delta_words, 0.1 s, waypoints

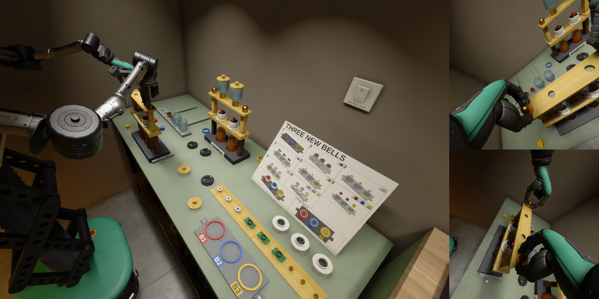R -302 393 774, 0 100 -1, -41 1 91, 21, tips 15 27 124, 24 62 126, 7 64 125, -9 40 66, -21 39 60. L -441 392 958, 0 100 1, -81 1 -59, 20, tips 16 -29 124, 24 -63 125, 6 -64 125, -10 -40 64, -22 -39 58. Base. Camera 1443, 3 62 78, 100 -4 0

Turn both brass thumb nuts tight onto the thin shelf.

R right 1 up 1 cw 39 close 18t501514497i499495498m499492497r500500494l501501495 L away 1 cw 38 close 16t499488497i499507497m499507497r500500495l501500496 B500500500
